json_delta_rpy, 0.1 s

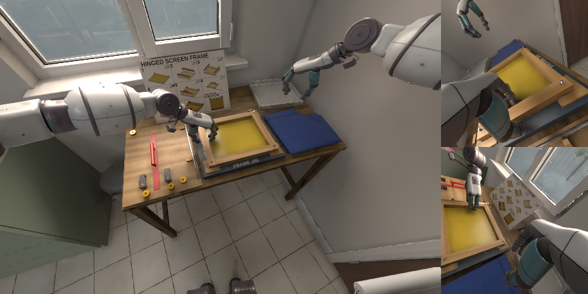R 728 -400 224, -1 0 -100, 68 74 -1, 50, tips 22 23 153, 30 93 155, 6 93 154. L 673 1 52, 0 -1 -100, -18 98 -1, 42, tips 21 -27 153, 30 -89 154, 6 -89 154. Base. Head -8 54. Camera 185 -10 640, 59 -8 -80, -13 -99 0

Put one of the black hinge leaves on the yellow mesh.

{"left": {"position": {"x": 0.0, "y": 0.0, "z": 9.4}}}
